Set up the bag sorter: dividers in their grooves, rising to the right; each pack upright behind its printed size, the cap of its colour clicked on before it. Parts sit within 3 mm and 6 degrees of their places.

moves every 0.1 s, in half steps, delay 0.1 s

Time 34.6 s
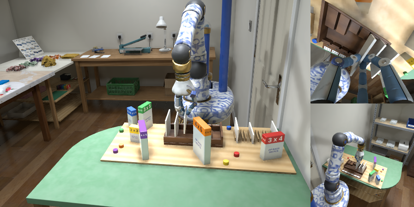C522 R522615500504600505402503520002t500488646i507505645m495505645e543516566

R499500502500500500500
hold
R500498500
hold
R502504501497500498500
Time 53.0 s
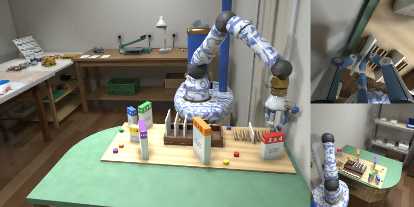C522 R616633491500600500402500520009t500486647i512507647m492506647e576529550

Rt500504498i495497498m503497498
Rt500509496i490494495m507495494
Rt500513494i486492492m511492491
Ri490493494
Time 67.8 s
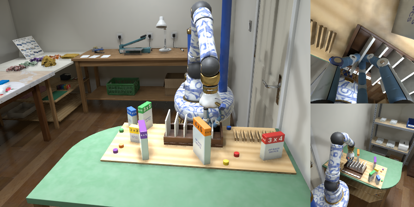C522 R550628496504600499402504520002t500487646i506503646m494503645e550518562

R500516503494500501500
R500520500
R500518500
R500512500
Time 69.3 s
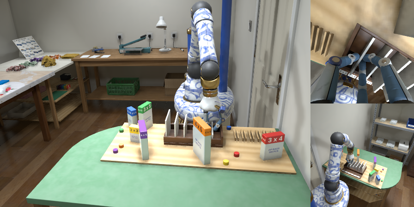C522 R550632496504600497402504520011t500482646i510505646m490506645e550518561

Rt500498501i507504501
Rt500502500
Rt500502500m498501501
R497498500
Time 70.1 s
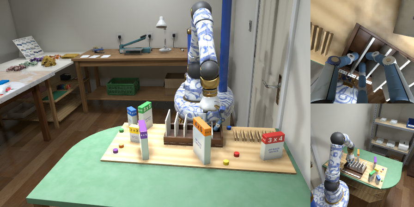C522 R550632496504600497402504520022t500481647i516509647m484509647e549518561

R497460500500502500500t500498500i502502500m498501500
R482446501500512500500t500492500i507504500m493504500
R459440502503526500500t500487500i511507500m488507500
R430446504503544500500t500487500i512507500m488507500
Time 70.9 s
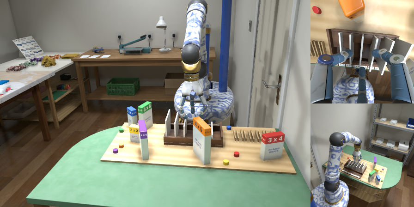C522 R526613497503600497426504568054t500465647i530518647m470517647e546515569

R391480507503568500500
R392480508503568500500
R392482508503568502500
R392484505503570502500
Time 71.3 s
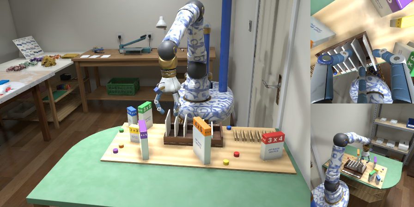C522 R503609499502600499468502595055t500465647i531518647m470518647e541517565

R392488505503570502500
R391498507503568502500e459524468
R395512508502566501500
R411532507500556503500
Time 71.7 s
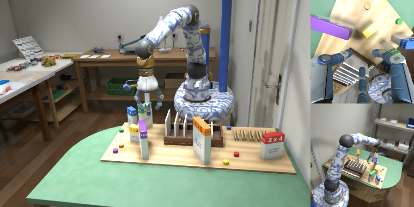C522 R480609501502600500518500598055t500465647i531518647m470518647e532522558

R430548504500542503500
R460552500500526503500
R483544500
R497524500499502502500
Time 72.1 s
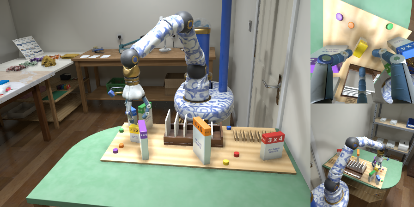C522 R470619501501600500539499592055t500465647i531518647m470518647e527528552

hold
R500500500
R502500501500500500500
R502502501
R501510498500502500500
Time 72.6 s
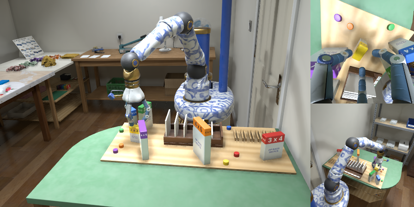C522 R470620501500600500539500592055t500465647i531518647m470518647e527528552

R500522497
R500530497500502500500
R501532498
R503530500
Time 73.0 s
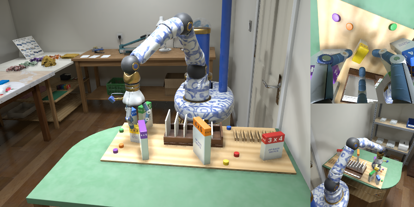C522 R470625501500600500540500592055t500465647i531518647m470518647e526530550

R500524500
R499514502
hold
hold
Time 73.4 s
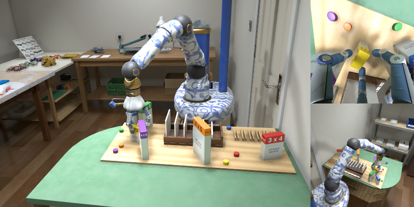C522 R470629501500600500540500592055t500465647i531518647m470518647e526530549

Rt500504500i498499500m503499500
Rt500509500i493496500m508496500
Rt500513500i490494500m511494500
Rt500513500i490494500m511494500
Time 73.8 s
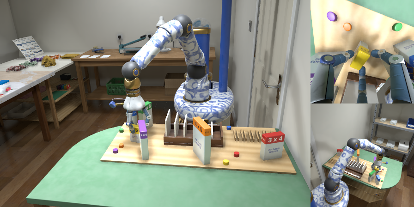C522 R470629501500600500540500592040t500473647i525515647m476514647e526530549

Rt500502500i493496500m504497500
Rt500504498i497497498m502496498
Rt500508496i495495496m505494496
Rt500509496i497495497
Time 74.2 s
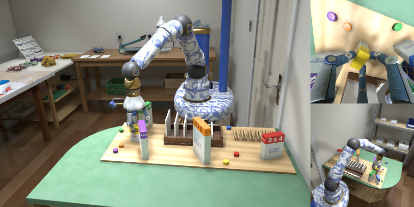C522 R470629501500600500540500592034t500474647i520513646m480513646e526530549

hold
Rt500507497m503495498
Ri496496498m504495498
hold
hold
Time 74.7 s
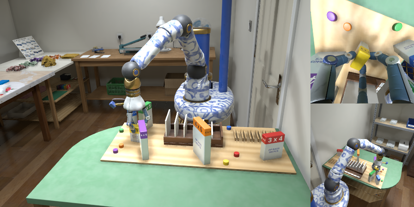C522 R470629501500600500540500592032t500474647i520513646m481513646e526530549

R501482498
R503460500
R507434500500496500500
R514414501500492500500
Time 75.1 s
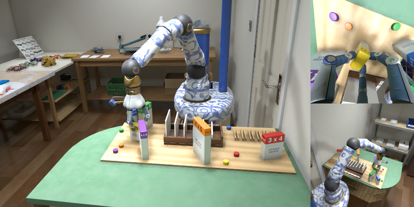C522 R471625501500600500540500592032t500474647i519513645m481513646e527529550

R530404500501482498500
R547406500503472500500
R566420498503460500500
R579438501504452498500
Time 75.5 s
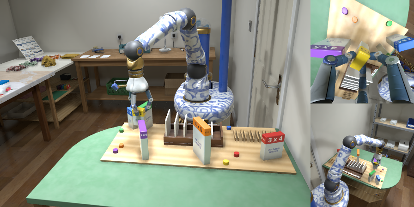C522 R477607501500600500528500596032t500474647i519513645m481513646e532523557

R584458500504448498500i498495498
R587472499502448497500
R587486499504448495500
R586494501504448495500
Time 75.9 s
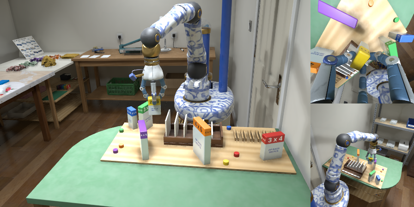C522 R496596501501600502488498599032t500474647i519513645m481513646e541517566

R586496498504448495500
R587496499502448497500
R587498499501448496500i497496499
R587498499502448494500
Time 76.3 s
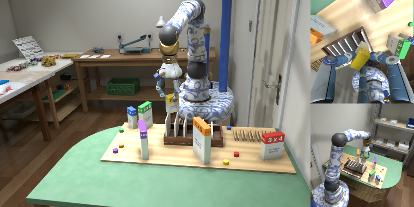C522 R514596501501600505452496587032t500474647i519513645m481513646e545514571

R586498498502448494500
R587500499502448494500
R586504501502448494500
R586510501502448494500
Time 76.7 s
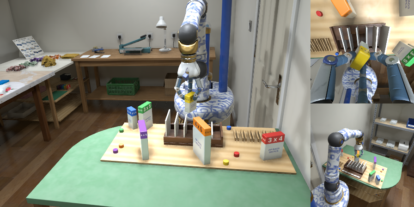C522 R533596500503600507422498563032t500474647i519513645m481513646e548514573

R586520498502448494500
R583530499502452494500
R570548499502460494500
R553560499501468496500
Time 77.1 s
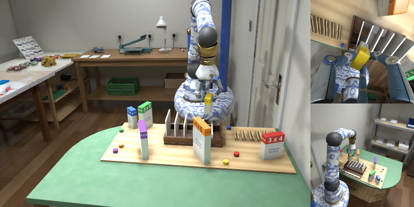C522 R548600500503600509406500534032t500474647i519513645m481513646e551514572

R528554498500482497500
R512540501500492497500
R502522501
hold
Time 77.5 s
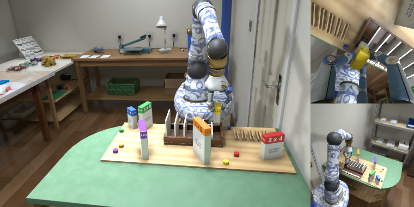C522 R556611500504599511402502519032t500474647i519513645m481513646e552515568

hold
hold
hold
R499508502
R499518502
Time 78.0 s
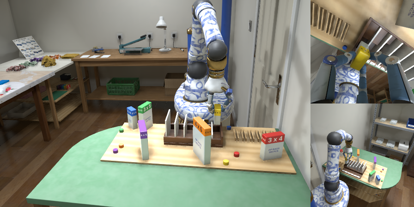C522 R556612500504599510402502519032t500474647i519513645m481513646e552516568

R500528500503500500500
R498532499
R498528499500500500500
R500520500
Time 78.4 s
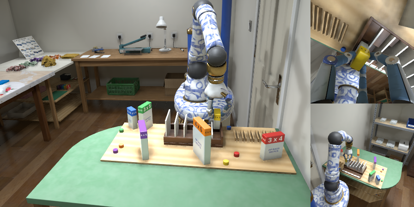C522 R555618500504599512402502519032t500474647i519513645m481513646e552517564

R500512497
R499508494
R500508497496500499500
R500512503492500501500
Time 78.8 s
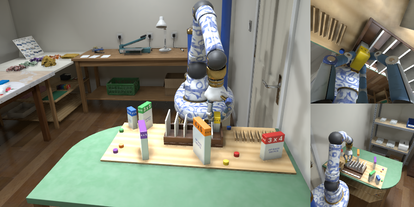C522 R555621499504599510402502519032t500474647i519513645m481513646e552517563

R500518510488500503500
R502522511486500502500
R503520510489500502500
R502514507493500502500
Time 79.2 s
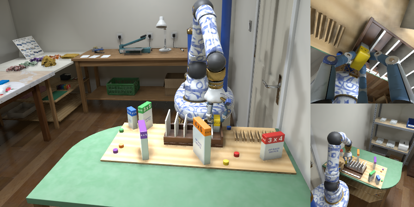C522 R556625501503600502402502519032t500474647i519513645m481513646e552516567

R500508503
hold
hold
R499500502
hold
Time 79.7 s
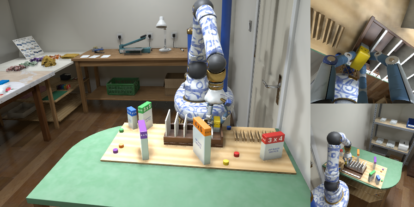C522 R556626501502600501402502519032t500474647i519513645m481513646e552516567

hold
R500498500t500505498m503497498
Rt500502499i499499499m501499499
Rt500499500i501500500m499500500
Rt500499500i502501500m498501500
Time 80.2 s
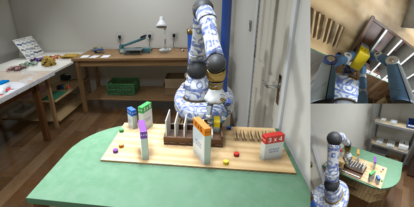C522 R556626501502600501402502519032t500473647i519513645m482513645e552516567

Rt500499500i502501500m497501500
Rt500498499i503501500
Rt500496500i505502501m494502501
Ri505502501m494502501
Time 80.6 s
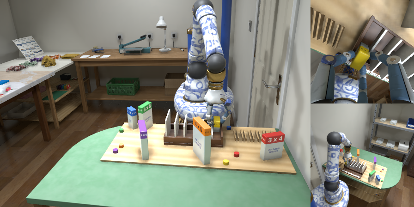C522 R556626501502600501402502519039t500470647i522515645m478515645e552516567

Rt500498500i505501501
Rm497501501
hold
hold
R500480500m499500500
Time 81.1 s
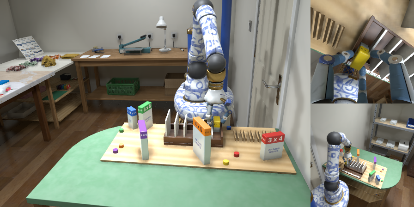C522 R556626501502600501402502519047t500468647i527516646m473516647e552516567

R499456502t500497500i503502500m497501500
R489436505500498500500t500496500i504502500m496501500
R473430510500494500500t500497500m497501500
R443436518500488500500
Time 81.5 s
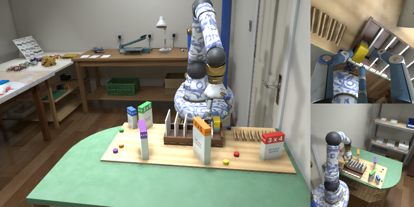C522 R554616502502600500402502518053t500465647i530517646m470517647e552513574

R416450527500482500500
R398468532502478501500
R391480534500476503500
R391490534500474503500
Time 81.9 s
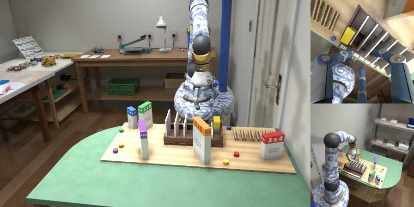C522 R536607508502600500400502504055t500464647i531518646m469518647e548511582

R390494536500474500500
R390498536500476500500
R390498536500476503500
R391498534500476503500
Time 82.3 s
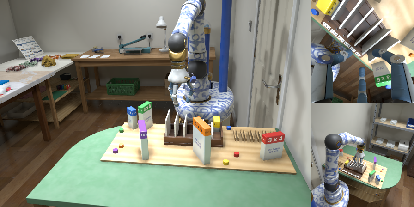C522 R513606515502600500401502486055t500464647i531518646m469518647e545511583

R391498534500476503500
R390498536500474503500
R390498536500474503500
R390502536500476503500
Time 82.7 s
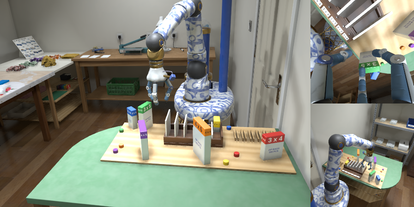C522 R490605523501600500405501468055t500464647i531518646m469518647e539513579

R391508534500476503500
R399516533499476502500
R413524528499480502500
R440532518500486503500
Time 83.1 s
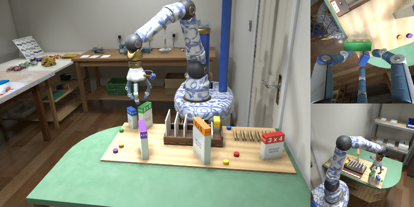C522 R471607529501600500411501454055t500464647i531518646m469518647e532516574

R467536511500492503500
R486524505
hold
hold
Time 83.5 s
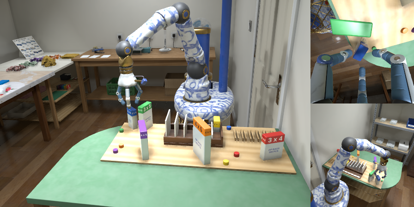C522 R461614532500600500414500448055t500464647i531518646m469518647e526518571

R503498500500500500500
hold
R501502498
R501512498
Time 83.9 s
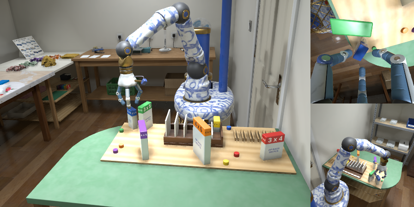C522 R462614532500600500414500448055t500464647i531518646m469518647e526518571

R498522499
R498528499
R500530500
R500528500
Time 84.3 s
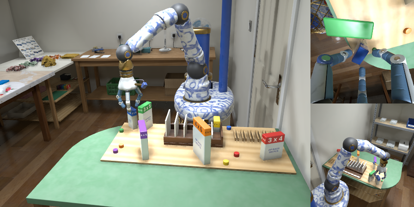C522 R462619532500600500414500448055t500464647i531518646m469518647e524520569

R502522501
R500514500
hold
hold
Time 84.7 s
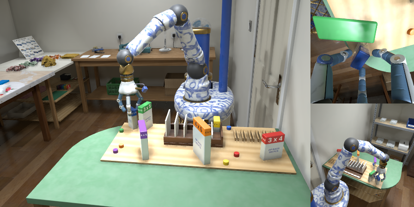C522 R462622532500600500414500448055t500464647i531518646m469518647e523520568

Rt500503500i498499500m503499500
Rt500508500i493496500m508496500
Rt500512500i490494500m511494500
Rt500512500i490494500m511494500
Ri493496500m504497500
